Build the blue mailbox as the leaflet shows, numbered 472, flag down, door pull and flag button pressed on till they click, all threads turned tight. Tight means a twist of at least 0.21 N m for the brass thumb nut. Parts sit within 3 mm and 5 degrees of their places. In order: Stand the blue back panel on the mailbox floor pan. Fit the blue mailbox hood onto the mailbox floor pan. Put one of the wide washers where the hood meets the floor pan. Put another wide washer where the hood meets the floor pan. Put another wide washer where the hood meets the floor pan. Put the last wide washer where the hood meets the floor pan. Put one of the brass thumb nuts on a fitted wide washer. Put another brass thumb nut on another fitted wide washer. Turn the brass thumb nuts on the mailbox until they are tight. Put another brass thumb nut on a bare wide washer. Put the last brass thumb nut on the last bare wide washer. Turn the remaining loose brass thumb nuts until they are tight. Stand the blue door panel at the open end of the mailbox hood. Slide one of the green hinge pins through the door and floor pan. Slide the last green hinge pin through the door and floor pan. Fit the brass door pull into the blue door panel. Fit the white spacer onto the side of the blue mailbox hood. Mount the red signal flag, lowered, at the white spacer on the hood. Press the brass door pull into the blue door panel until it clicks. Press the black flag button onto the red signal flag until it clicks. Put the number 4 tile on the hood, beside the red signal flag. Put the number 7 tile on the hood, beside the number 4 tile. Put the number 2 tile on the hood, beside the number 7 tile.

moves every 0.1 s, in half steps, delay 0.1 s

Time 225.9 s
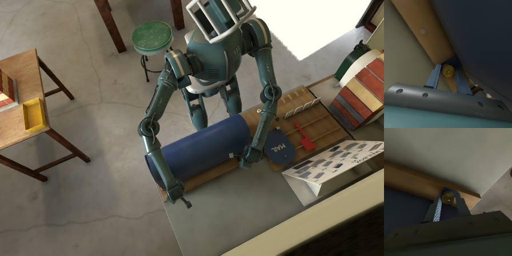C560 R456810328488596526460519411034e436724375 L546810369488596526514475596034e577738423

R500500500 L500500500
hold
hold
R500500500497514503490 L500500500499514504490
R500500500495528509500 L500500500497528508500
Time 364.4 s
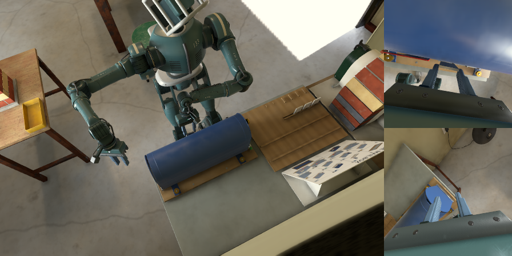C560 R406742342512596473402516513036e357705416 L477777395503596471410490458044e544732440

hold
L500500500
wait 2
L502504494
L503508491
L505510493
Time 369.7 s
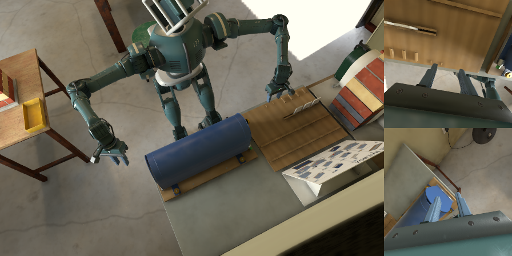C560 R405742342512596473402516513036e357705416 L598782447498600496408497461051e597720523

L611526516489498500500
L611524516488498498500
L613524517489498496500
L613522517489498494500
L613522517490498492500
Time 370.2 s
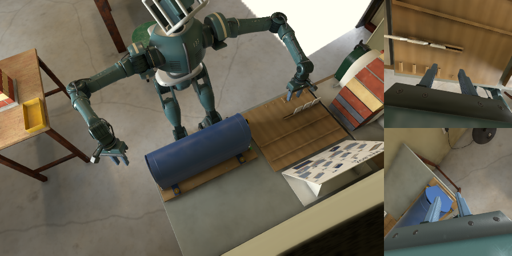C560 R405742342512596473402516513036e357705416 L628788452500599487409494459051e597721526

L612520519491498490500e501504485
L612520521491498490500e502504475
L603516520491498490500
L589514519493498491500
L566510513496498492500
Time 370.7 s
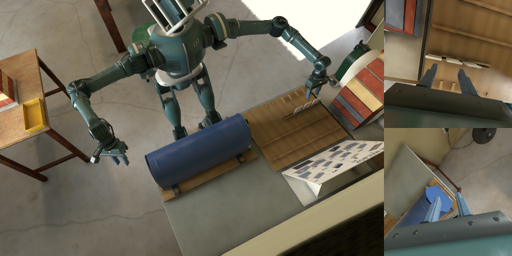C560 R406742342512596473402516513036e357705416 L656793458508597479409498458051e598723520

L542506509498498493500
L522502504
L510500501
L503500499
hold
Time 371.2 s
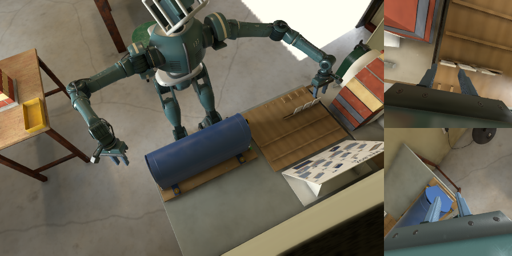C560 R405742342512596473402516513036e357705416 L662793460511597478410500457051e598724516

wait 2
L500510500
L500520500
L498532499
L498536499
L500534500
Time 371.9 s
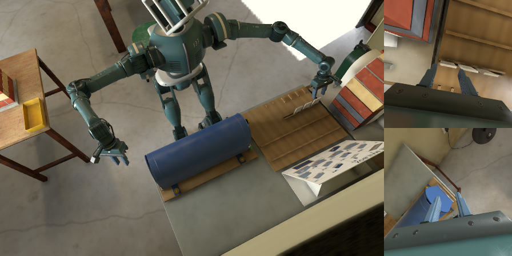C560 R405742342512596473402516513036e357705416 L662798460511597479410500457051e597727515

L500526500
L500514500
L502504501498500499500
L500500500
L500500500500500500488
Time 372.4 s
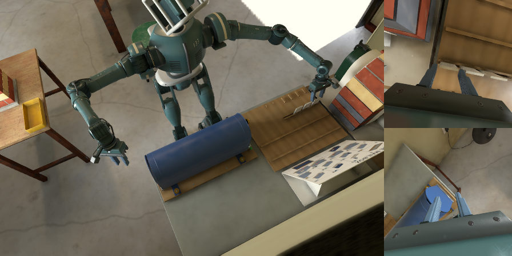C560 R405742342512596473402516513036e357705416 L662803460511597478410500457051e597729514

hold
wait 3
L500500500500500500494
hold
hold
L500484500
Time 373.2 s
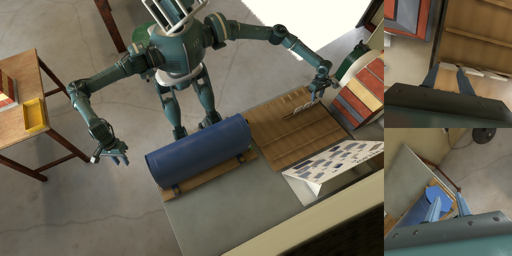C560 R405742342512596473402516513036e357705416 L662803460511597478410500457044e597729513

L499468504
L492462516
L480468527
L449470512
L418470486
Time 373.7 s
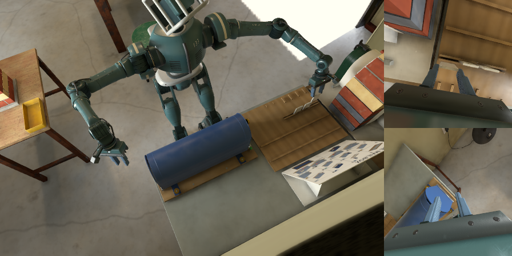C560 R406742342512596473402516513036e357705416 L657795463511597478410501457044e597723524

L399472468501502503500
L396476465501502504500
L393482466
L393486466499500504500
L393488468498500506500
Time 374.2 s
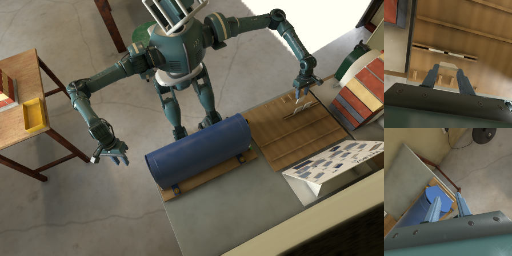C560 R405742342512596473402516513036e357705416 L630789454510597478410499457044e595719533

L394488470500500506500
L393490472500500506500
L391494472500500506500
L391496474502502507500e506502483
L390496475502502507500e507500475
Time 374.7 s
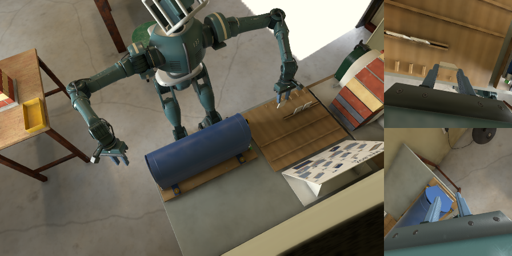C560 R405742342512596473402516513036e357705416 L604787447505597478410495457044e595719533

L391496478500500506500
L390498480502500507500
L388500479501502509500
L388500479501502509500
L389500484503500510500
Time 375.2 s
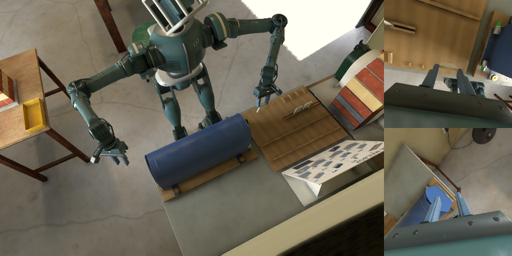C560 R405742342512596473402516513036e357705416 L572786440499598479410490458044e597722522

L389500484504502508500
L389500484504502508500
L389500484506502508500
L389500484506502508500e487520411
L389500484506502506500
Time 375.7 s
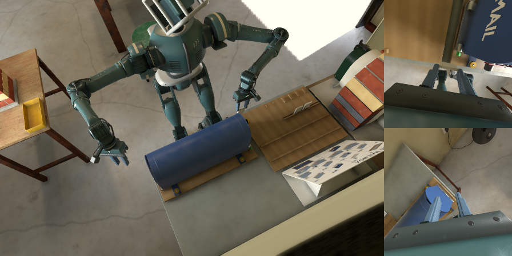C560 R406742342512596473402516513036e357705416 L543787435492598483410485459044e596729501

L391498484506502500500
L393496483506502496500
L395492479500500494500
L396488476496500492500
L396484469493498491500
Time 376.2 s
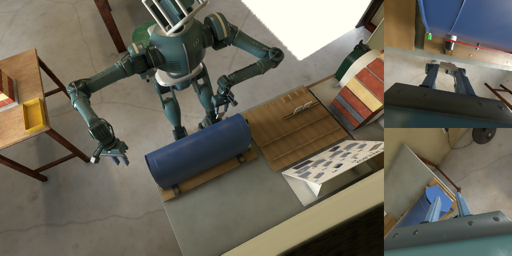C560 R406742342512596473402516513036e357705416 L515785429495599486409490459044e584735472

L398478464490498492500e416496398
L405472457489498494500
L414468454489500496500
L447478470
L481490489
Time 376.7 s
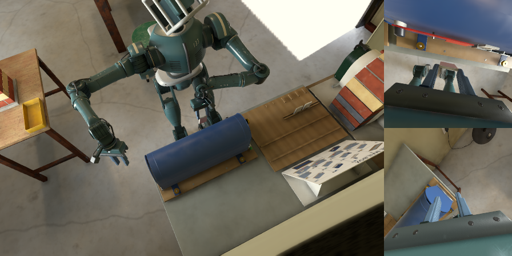C560 R405742342512596473402516513036e357705416 L492779419501597478409492459044e564733450

hold
hold
hold
hold
B501498500
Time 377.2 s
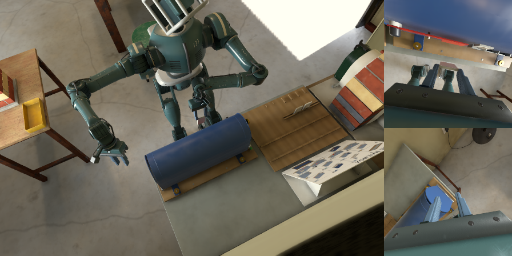C560 R405742342512596473402516513036e357705416 L492779419501597477409491459044e564733450

B502493500
B505485501
L498500499501498498500 B507477501
B510471501
B511468501
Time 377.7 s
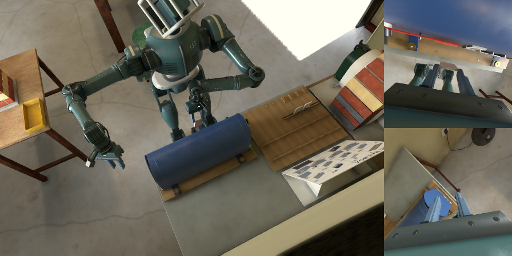C560 R399742336512596473402516513036e350705410 L486778413502597478410492458044e557733444

B511468502
B509471502
L500500500 B508475501
B506481501
B504489500
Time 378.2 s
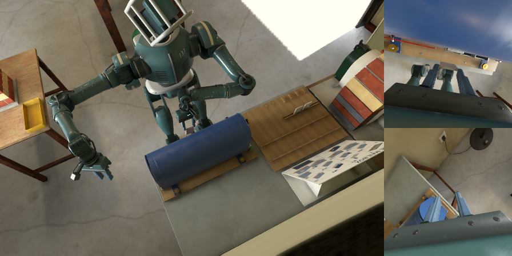C560 R389742326512596473402516513036e341705400 L475779403502597478410492458044e547733436

hold
hold
hold
hold
hold
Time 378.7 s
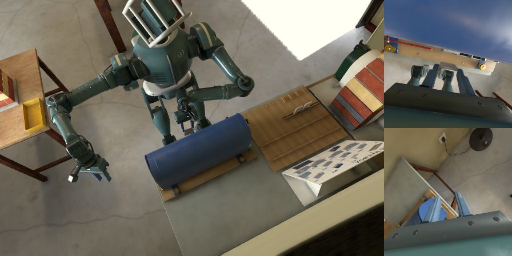C560 R388742324512596473402516512036e339705398 L474779402502597478410492458044e545733434

hold
L477484475496500499500
L457472453492500499500
L456478446490498499500
L472492454492498499500
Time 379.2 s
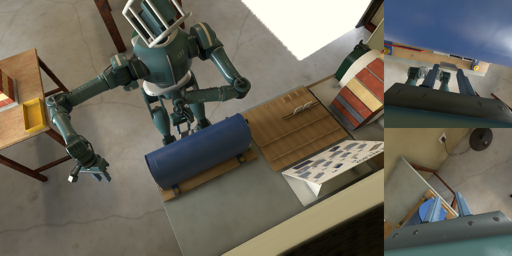C560 R388742324512596473402516513036e339705398 L468775394503596474410491458044e538731429

L486502467494500500500
L495508483
L498508495
hold
L500502500
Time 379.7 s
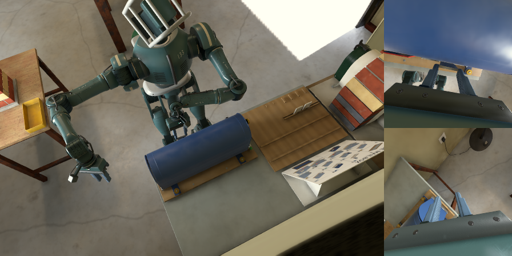C560 R388742324512596473402516512036e339705398 L466776389503596471410490458044e535731427

hold
hold
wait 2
L504506495
L505512491
L505512493
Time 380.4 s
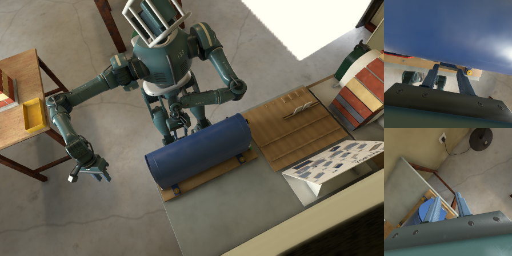C560 R388742324512596473402516513036e339705398 L467777389503596471410490458044e536732428

L503508499
L506506502
L508504503501500498500
L500504500503500491500
L495508496509498482500
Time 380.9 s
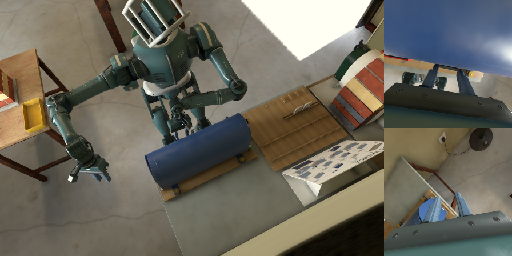C560 R388742324512596473402516513036e339705398 L468779389504596471410491458044e537732428

L493516495508498484500
L495522496503500491500
L499518497501500496500
L499512496502500501500
L499508497
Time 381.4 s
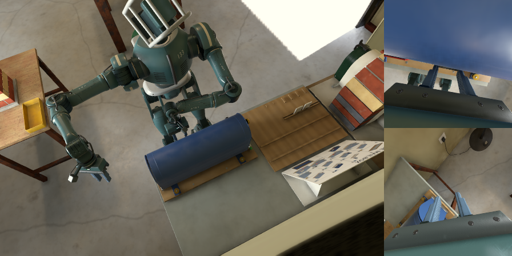C560 R388742324512596473402516512036e339705398 L466783388513596477410502457044e530732425

L501506498502500501500
hold
L501502498
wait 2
L501502498500500500510
L501502498500500500507
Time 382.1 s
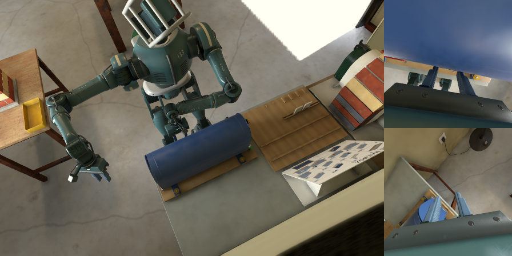C560 R388742324512596473402516512036e339705398 L466784388513597478410502457044e530733425

hold
hold
L499494502
L497480508
L507462522e513480500
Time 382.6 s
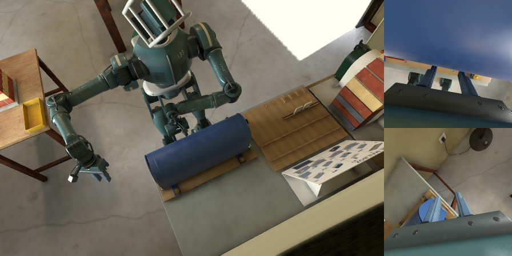C560 R388742324512596473402516513036e339705398 L466783388513597478410502457051e530733425

L529446542e539470510
L556442556502500501500e560468522
L574452560e580450533
L587464559504500499500e584456545
L593472555505502498500e588470557
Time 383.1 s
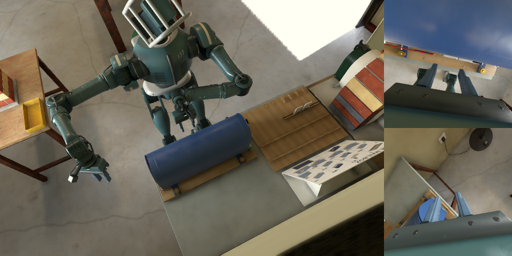C560 R388742324512596473402516512036e339705398 L480769402512597479410502457051e546722432

L598478552507502498500
L600480548507500498500
L601482545507500498500
L604486541507500498500
L605490538508502501500
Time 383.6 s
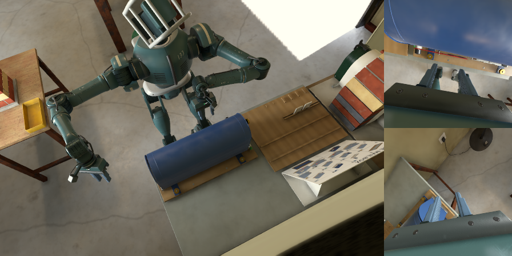C560 R388742324512596473402516512036e339705398 L506764414513598484409505458051e568719454

L604492535508502501500e558488612
L605494533509500499500
L606494531509500499500
L606498530510502501500
L607500528510502501500
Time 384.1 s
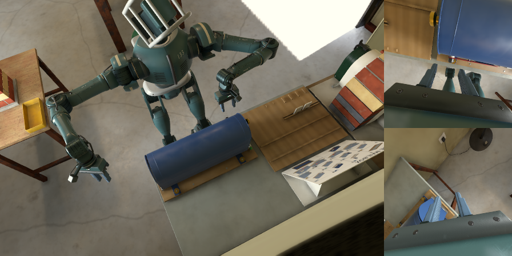C560 R388742324512596473402516512036e339705398 L534762424511599491409506460051e579717483

L607502528510500501500
L606504525509500503500
L606506523509502505500
L606508523509502505500
L605510523508500507500
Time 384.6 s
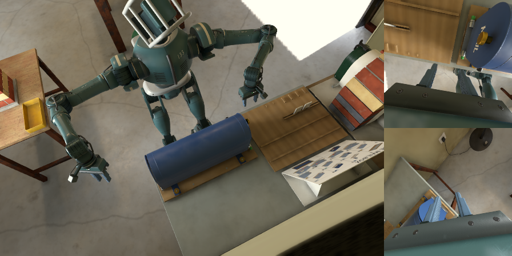C560 R388742324512596473402516512036e339705398 L562764431506600499408505461051e579717503

L605510521506500508500
L605514521503500510500
L603516520500500511500
L604518518497500509500
L602520517493498508500e500494511
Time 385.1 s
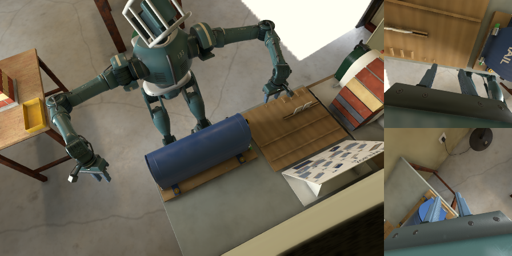C560 R388742324512596473402516512036e339705398 L587767436496600501408497461051e579717509

L604522518490498505500
L604524518487498502500
L603530520486498497500
L603532522485496495500
L602536524486496491500
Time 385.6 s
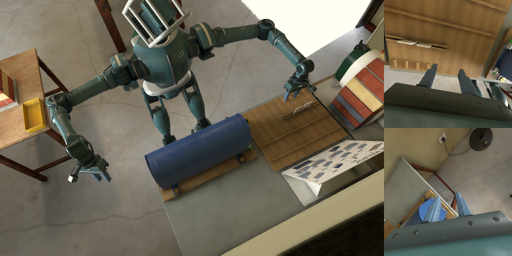C560 R388742324512596473402516512036e339705398 L617774443494599489409490460051e578717511

L599540525487496489500
L597544526490498488500
L592548527490498486500
L580552526492498487500
L561552524494498487500
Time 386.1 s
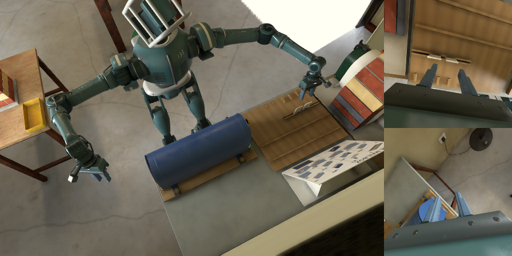C560 R388742324512596473402516512036e339705398 L642786451505598480409496458051e579721505

L541544515495498490500
L521532506498498493500
L506520500499498496500
L502510501
hold
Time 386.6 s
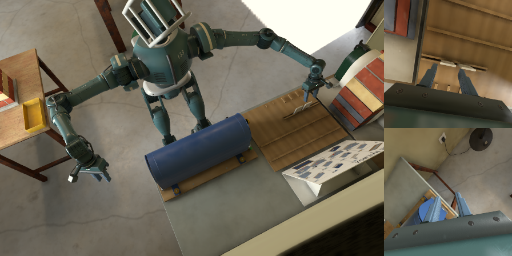C560 R388742324512596473402516513036e339705398 L648793454511597478410500457051e579724503

hold
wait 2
L500510500
L500520500500502500500
L500532500
L499536497
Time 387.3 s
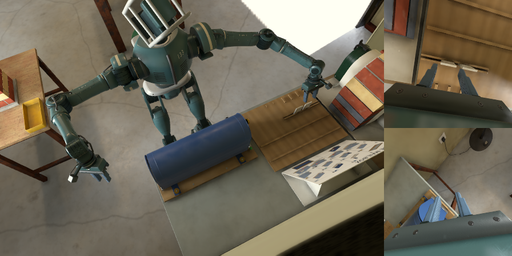C560 R388742324512596473402516512036e339705398 L648796454510597478409500457051e579726502

L500534500
L500526500e500504489
L500514500
hold
L500500500
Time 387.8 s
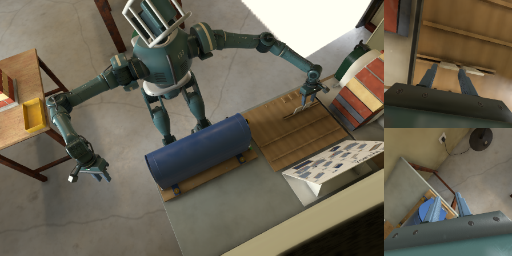C560 R388742324512596473402516513036e339705398 L648803453511597478409500458051e579728499

L500500500500500500488
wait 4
L500500500500500500494
hold
hold
L500484500
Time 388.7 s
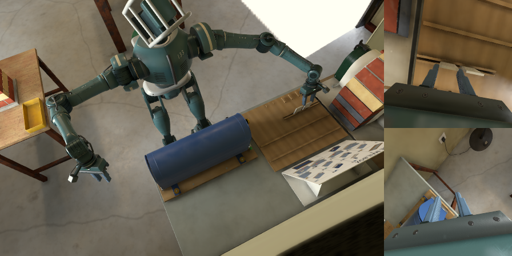C560 R388742324512596473402516512036e339705398 L648803453511597478409500458044e579728499

L499468504
L494464517
L480470527
L443476516500500506500
L406480496500500513500
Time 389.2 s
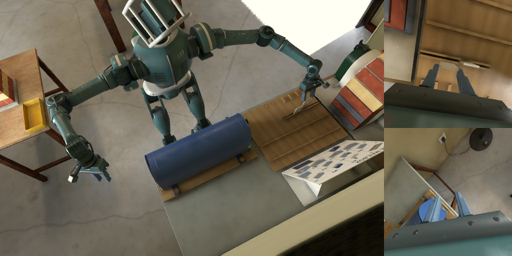C560 R388742324512596473402516512036e339705398 L642795457509597478410499457044e578722511

L385486482499502515500
L383490477501502515500
L384492475503502516500
L384494475503502514500
L384494475503502514500
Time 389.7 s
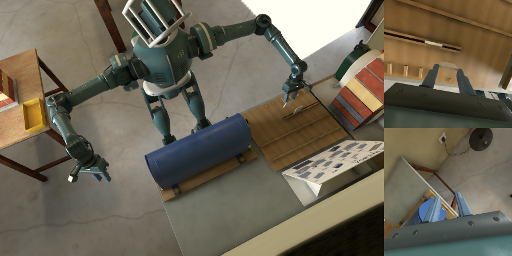C560 R388742324512596473402516513036e339705398 L613792451498598479410489458044e575717522

L384494475506502513500
L385494476507502511500
L385496476507502511500
L385496478507502509500
L387494479509502505500
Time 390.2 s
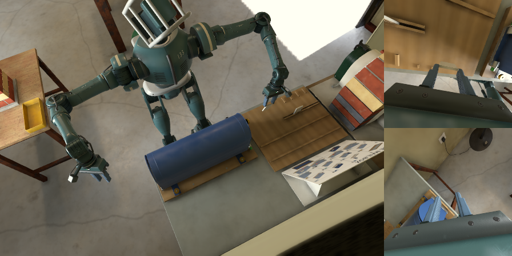C560 R388742324512596473402516513036e339705398 L582791444488598485410483459044e575716523

L389494477508502501500
L390494475508502496500
L392494476503500492500
L392492474499500491500e512514453
L392492474496500492500
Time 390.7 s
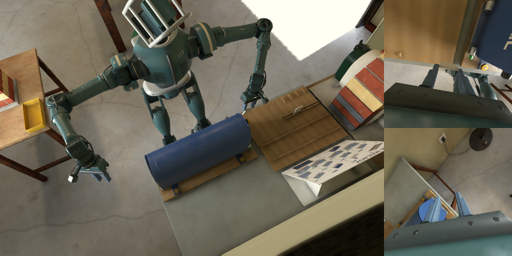C560 R388742324512596473402516512036e339705398 L553790437493599490409489459044e577721514

L392492470494498494500
L389494471494498494500
L392490470493498495500
L393488468492498497500
L393488468492498497500e479536380
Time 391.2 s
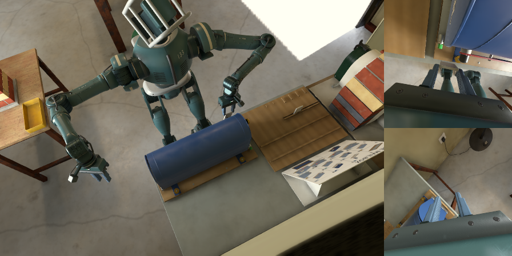C560 R388742324512596473402516513036e339705398 L528788430499599485409492459044e579727496

L391488465492498497500e469534372
L394486464492498497500e454532369
L393486462492498499500e440530372
L394484458494500500500
L395482454494500500500
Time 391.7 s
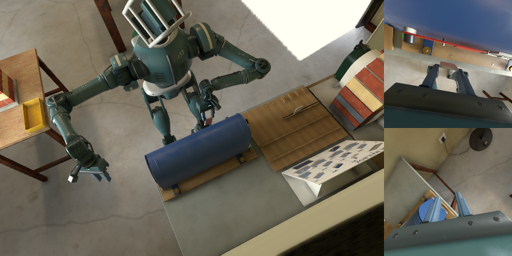C560 R388742324512596473402516513036e339705398 L499784420502598478410492458044e569736463

L396480452494500500500
L399478449494500500500
L403476444494500500500
L408474437494498500500e409484429
L414474431e413478439
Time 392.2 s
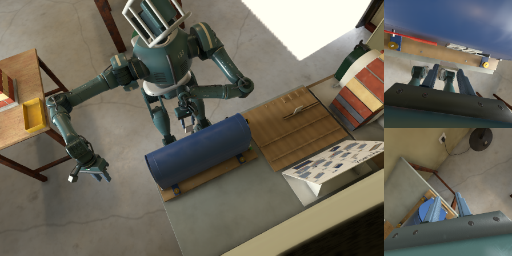C560 R388742324512596473402516513036e339705398 L470778404504596473410491458044e541738433

L426478429496500501500e423478453
L438482431
L455490437
L469500449
L485508465497500501500
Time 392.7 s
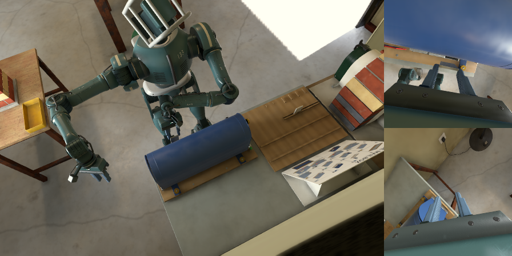C560 R388742324512596473402516513036e339705398 L456774387504596471410491458044e525734424

L494510481
L498508493
L501504498
L500502500
hold
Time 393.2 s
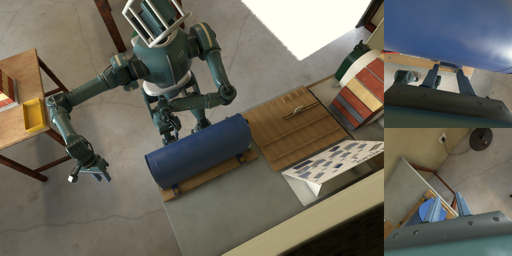C560 R388742324512596473402516512036e339705398 L455776384503595470410490458044e524734424

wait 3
L501506496502502501500
L504512495
L504514495
L503510497
L506504502
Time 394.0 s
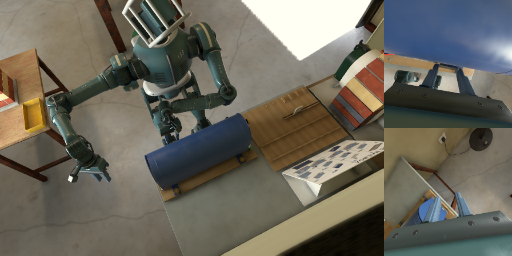C560 R388742324512596473402516513036e339705398 L455778383503596471410490458044e524735424

L508502503503500499500
L502504501505500491500
L495508496509500482500
L493516495507500481500
L495522496
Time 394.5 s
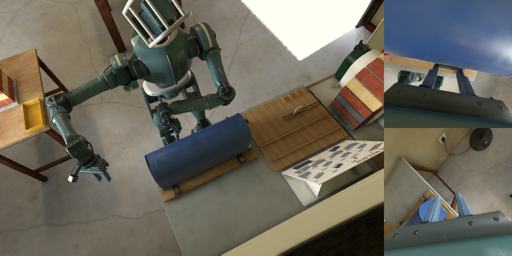C560 R388742324512596473402516513036e339705398 L455780383510596475409499458044e519734422

L497520497503500499500
L499512497
L499508497502500501500
L501506498502500501500
hold
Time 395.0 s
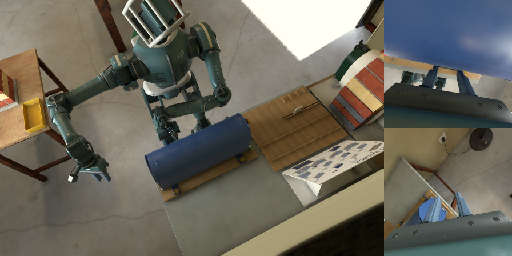C560 R388742324512596473402516512036e339705398 L455784383512597478409502458044e518736423

L500500500
hold
hold
L500500500500500500510
L500500500500500500507
hold
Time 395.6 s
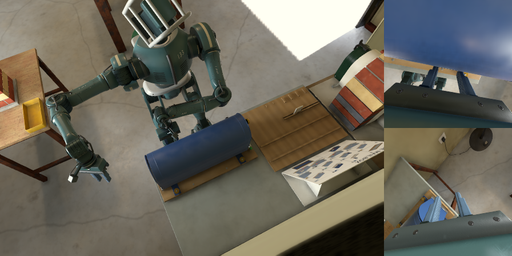C560 R388742324512596473402516512036e339705398 L455784383512597478409501458052e518736422

hold
L499492504
L495480507
L505466523496500499500
L521458548489500496500e532474501
